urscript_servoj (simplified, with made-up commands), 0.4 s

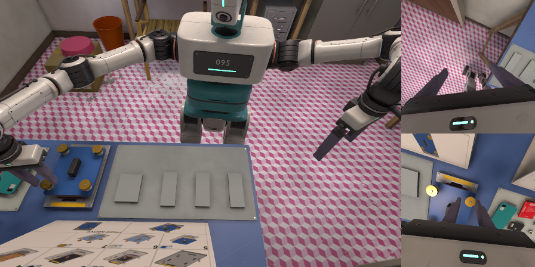R joints 92 49 -76 41 79 -102 -22, 558 -523 92, 0 1 -100, 23 -97 -1, 44. L joints 147 62 -126 102 -63 101 -110, 399 354 216, 0 0 -100, 58 -82 0, 128. Torso joints 390. Base. Camera 797 -23 743, -60 -4 -80, -10 99 3
right: servoj([1.6136, 0.8474, -1.3274, 0.7086, 1.3851, -1.7724, -0.3897])
right: rq_move(166)
left: servoj([2.5615, 1.0746, -2.1949, 1.7783, -1.0960, 1.7627, -1.9173])
left: rq_move(0)
set_torso([0.390])
set_base([0.000, 0.000, 0.0000])

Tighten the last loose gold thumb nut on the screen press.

right: servoj([1.5684, 0.8585, -1.3225, 0.7093, 1.3810, -1.7251, -0.5145])
right: rq_move(204)
